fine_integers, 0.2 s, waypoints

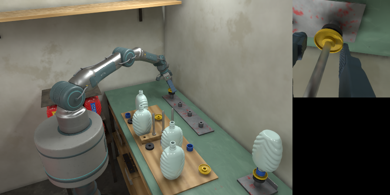R 781 362 89, 39 -8 -92, 21 98 0, 70. Base. Camera 66 -1010 867, 30 82 -49, 93 -37 -5
78118,36165,8941,2913,27201,-589,6954,0,0,0

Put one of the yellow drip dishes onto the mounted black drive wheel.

77354,36474,10242,2978,27035,-640,6954,-25,-10,-6
